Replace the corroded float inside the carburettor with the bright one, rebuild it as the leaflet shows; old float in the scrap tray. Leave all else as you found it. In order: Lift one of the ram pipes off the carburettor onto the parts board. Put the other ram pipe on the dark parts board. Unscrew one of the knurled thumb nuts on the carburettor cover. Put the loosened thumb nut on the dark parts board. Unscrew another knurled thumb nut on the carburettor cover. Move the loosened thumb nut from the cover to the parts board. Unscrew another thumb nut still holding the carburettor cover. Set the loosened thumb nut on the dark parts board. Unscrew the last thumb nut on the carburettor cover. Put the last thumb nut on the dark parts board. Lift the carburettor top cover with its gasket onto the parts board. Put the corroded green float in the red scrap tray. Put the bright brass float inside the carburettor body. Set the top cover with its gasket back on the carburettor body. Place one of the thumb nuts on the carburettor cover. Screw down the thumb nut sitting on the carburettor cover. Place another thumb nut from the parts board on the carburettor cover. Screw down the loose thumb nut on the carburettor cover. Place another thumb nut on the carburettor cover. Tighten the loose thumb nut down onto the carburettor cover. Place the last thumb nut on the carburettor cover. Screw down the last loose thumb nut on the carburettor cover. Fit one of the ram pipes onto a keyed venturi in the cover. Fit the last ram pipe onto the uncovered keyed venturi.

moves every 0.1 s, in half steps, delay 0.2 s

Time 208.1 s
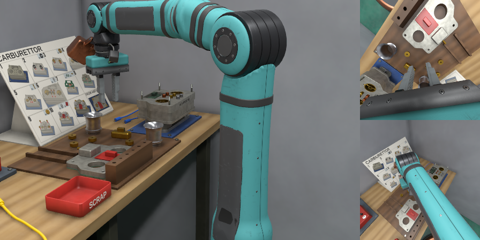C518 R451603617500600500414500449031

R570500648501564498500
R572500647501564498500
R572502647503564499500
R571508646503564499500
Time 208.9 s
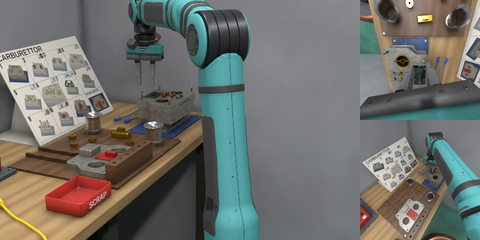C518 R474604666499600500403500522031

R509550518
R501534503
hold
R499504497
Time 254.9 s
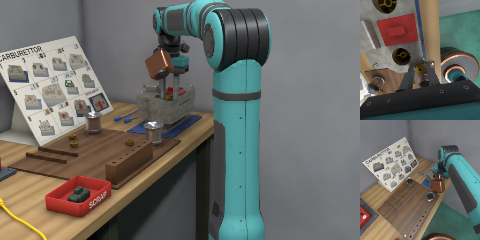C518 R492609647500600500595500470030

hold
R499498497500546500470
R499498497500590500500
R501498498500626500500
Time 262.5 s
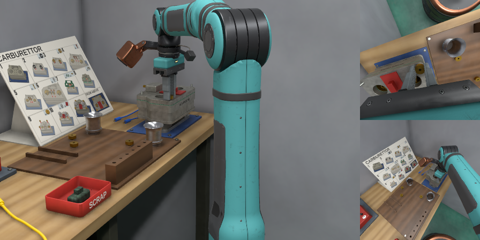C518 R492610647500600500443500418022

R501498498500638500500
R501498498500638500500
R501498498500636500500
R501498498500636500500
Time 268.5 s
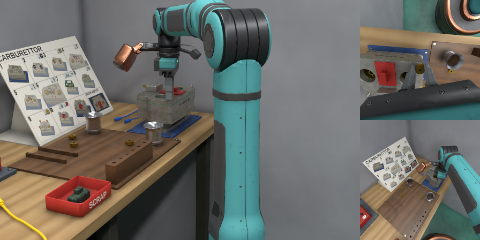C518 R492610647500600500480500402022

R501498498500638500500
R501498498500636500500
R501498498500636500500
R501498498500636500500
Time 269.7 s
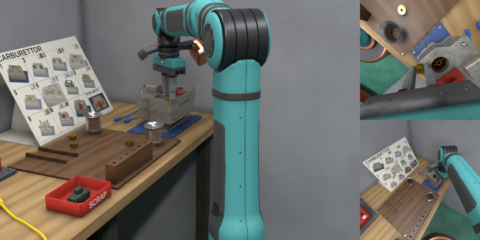C518 R491610647500600500450500587022

R501498498500636500500
R501496498500636500500
R501496498500636500500
R501496498500636500500
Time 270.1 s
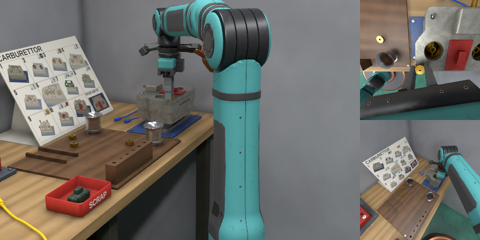C518 R491610647500600500528500596022

R501496498500606500500
R502496496500560500510
R502496496500490500508
R502496496500426500500
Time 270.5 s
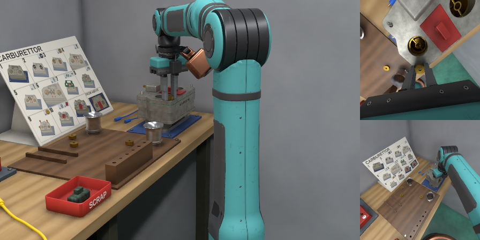C518 R491610647500600500584500554022

R501498498500382500500
R498500499500364500500
R499498497501360498500
R499498497501358498500
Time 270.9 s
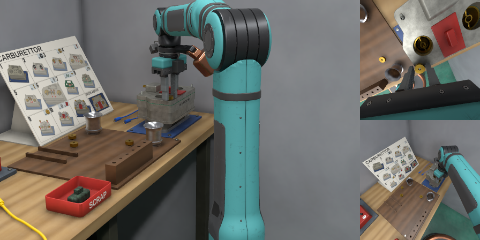C518 R492610647500600500557500582030

R501496498503358499500
R501498498502358501500
R501498498500360500500
R499498497500360500500
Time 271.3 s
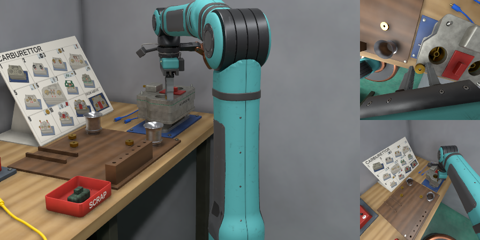C518 R492610647500600500477500597030

R499498497500360500500
R499498497502358501500
R502498496502358501500
R502496496502358501500
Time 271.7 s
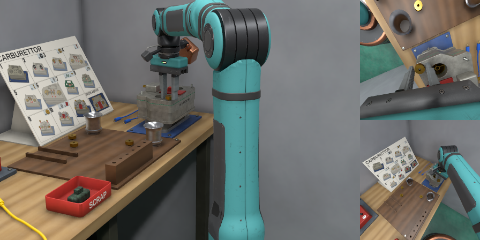C518 R491610647500600499413501549030

R501496498500360500500
R501498498500360500500
R501498498500360500500
R501498498499360502500
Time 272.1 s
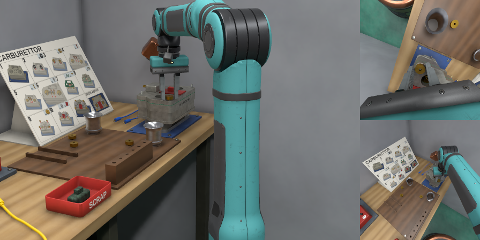C518 R492610647501600500405501468030

R499496497499362502500
R498498499499396502500
R499498497500442500500
R501498498500480500500
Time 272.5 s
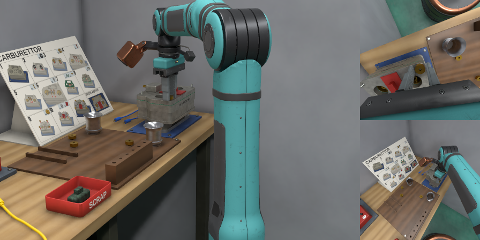C518 R492610647500600500458500409030

hold
hold
hold
R499498497500544500470
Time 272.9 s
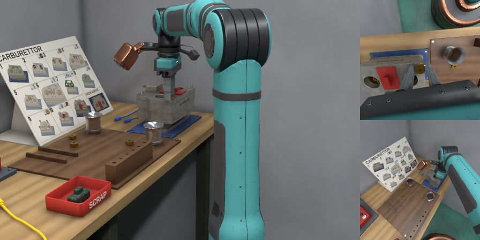C518 R492610647500600500474500403030

R499498497500590500500
R501498498500626500500
R501498498500634500500
R501498498500636500500
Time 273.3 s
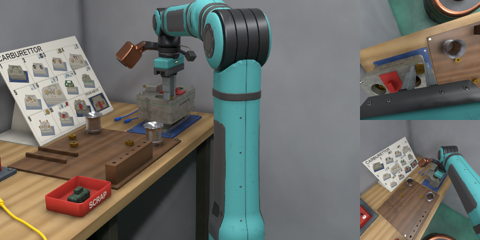C518 R492610647500600500446500416022

R501498498500636500500
R501498498500636500500
R501496498500636500500
R501496498500636500500
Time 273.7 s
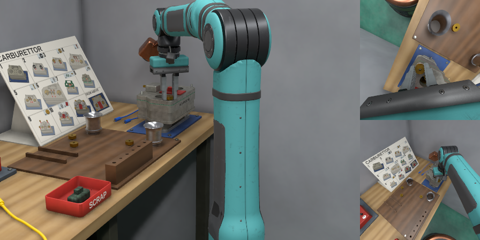C518 R492610647500600500402500480022

R501496498500634500500
R501496498500634500500
R501496498500636500500
R501496498500636500500
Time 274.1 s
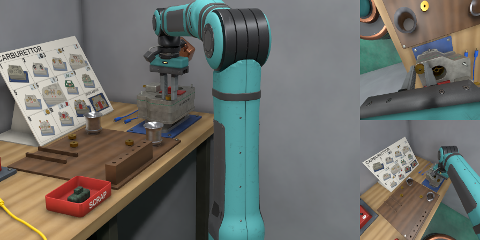C518 R491610647500600500417500556022

R501496498500636500500
R501496498500636500500
R501496498500636500500
R501496498500636500500
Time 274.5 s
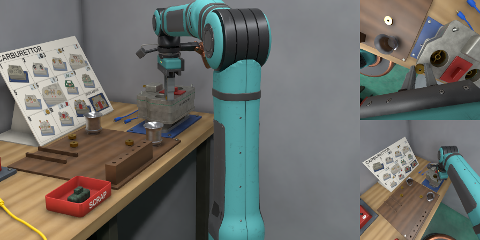C518 R491610647500600500482500598022

R501496498500636500500
R501496498500626500500
R501496498500588500500
hold
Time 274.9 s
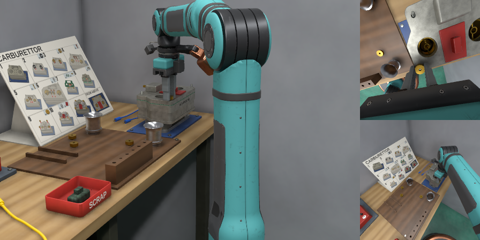C518 R491610647500600500558500582022

hold
hold
hold
R501496498500504500516
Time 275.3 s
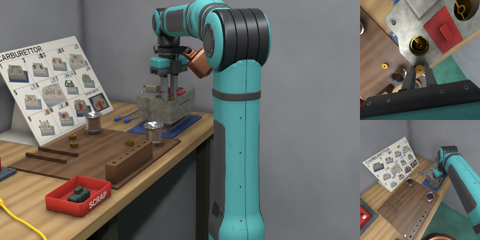C518 R491610647500600500577500563022

hold
hold
hold
hold
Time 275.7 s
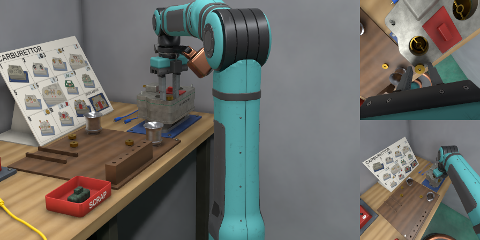C518 R492610647500600500578500562038

hold
R500474496500492500500
R495450493500480500500
R472420484500452500500
R444410473500424500500
R408422457500400500500
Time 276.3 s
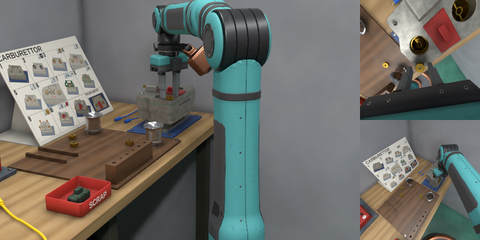C518 R491607647500600500576500565038

R382446444500388500500
R366472436500384500500
R361488434500384500500
R359496433499384502500
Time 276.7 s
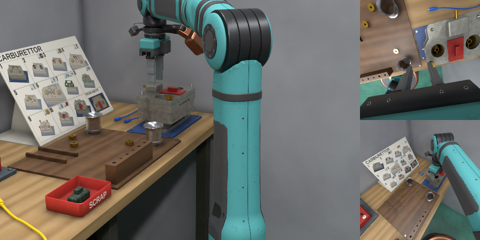C518 R479594641500600500534500594038

R359498433499384502500
R359502433499384502500
R361510434499384502500
R368536437499384502500
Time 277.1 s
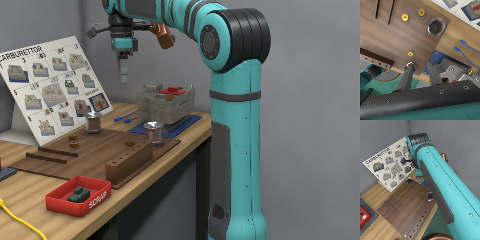C518 R455593630501600500467500594038

R382566444499384502500
R406602456499386502500
R432624466499386502500
R459632480499392502500
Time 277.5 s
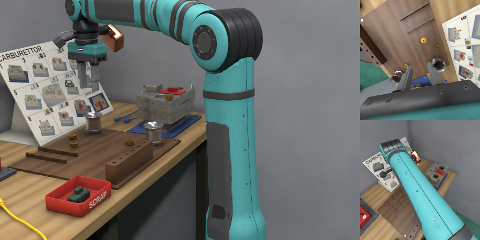C518 R433597620501600500414501552038

R478628489499402502500
R491606496501424503500
R499580497501448503500
R501546498501472503500
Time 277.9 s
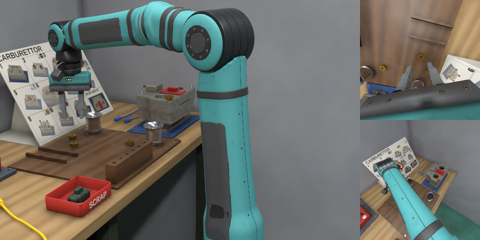C518 R423618615501600500401501490038

R503520499499488502500
hold
hold
hold
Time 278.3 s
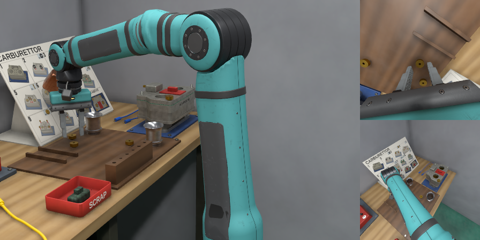C518 R422629615501600500406501466038

hold
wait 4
R503510499
R503522499
R503536499
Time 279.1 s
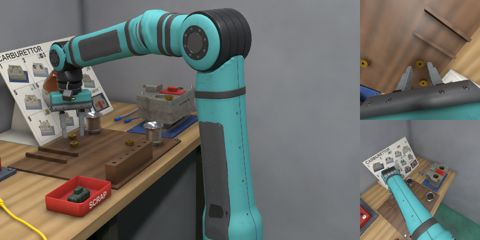C518 R422629615500600500406500466038

R503538499
R503530499
hold
R501504498
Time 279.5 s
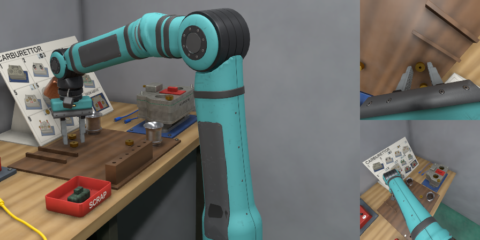C518 R423635615500600500406500466038

hold
R501500498500500500462
hold
hold
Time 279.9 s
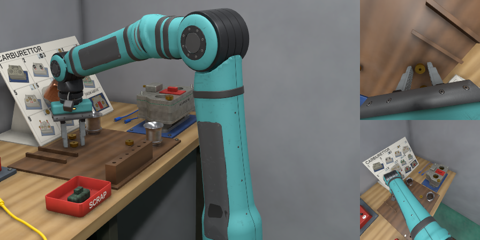C518 R423637615500600500406500466038

hold
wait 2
R502470501500486500500
R504438502500470500500
R508392506500442500500
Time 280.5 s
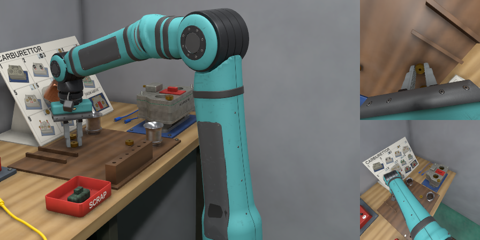C518 R423637615500600500406500466022

R515362514502418501500
R530348535500400500500
R544354555500392500500
R566386584498390499500
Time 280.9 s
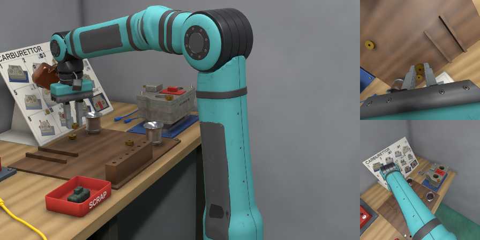C518 R424619617500600500424501436022

R584422606500390500500
R597458624500390500500
R605482632500390500500
R606494634501390498500
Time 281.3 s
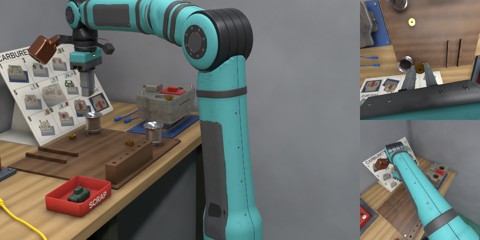C518 R434601631500600500478500402022

R607500635501390498500
R608500633501388498500
R606500633501388498500
R606500634501388498500
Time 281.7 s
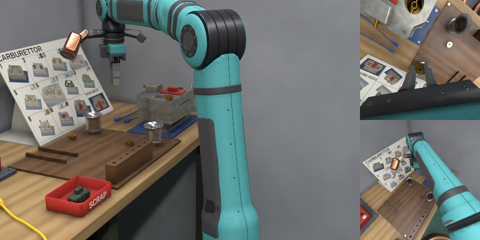C518 R452600654499600500541500409022

R606500634501390498500
R605506632501392498500
R597512624502398496500
R576526595502418496500
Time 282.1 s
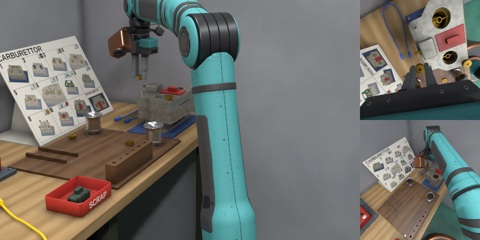C518 R469600676499600499589501453022

R550536562502442496500
R523532529501468498500
hold
hold
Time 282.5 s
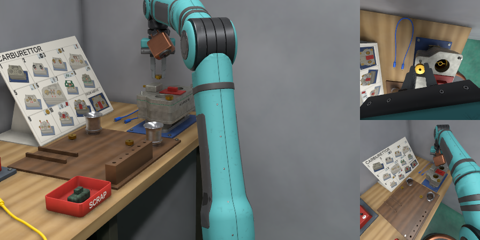C518 R482604692500600499600500498022

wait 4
R498498495
hold
hold
hold
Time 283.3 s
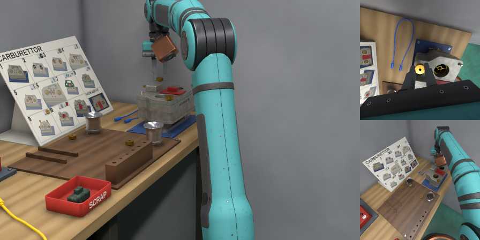C518 R482606693500600500600500501022

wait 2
R499498497500502500500
R499502497500516500500
R499506497502530501500
R499508497502542501500
